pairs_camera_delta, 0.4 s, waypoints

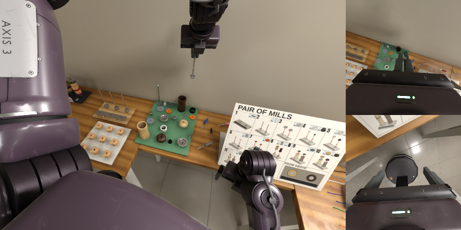R 222 264 545, 0 65 76, 84 41 -36, 110. L 82 -225 541, 2 12 99, 100 3 -3, 5. Base. Head 33 49. Camera 676, 0 -65 -76

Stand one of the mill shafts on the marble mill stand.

R: position x=-1 y=+0 z=+0 rotation rx=+0.1 ry=+0.0 rz=+0.0 | L: position x=-1 y=+0 z=+0 grip=-4 | base forward=+2 left=-4 turn_left=-0.7
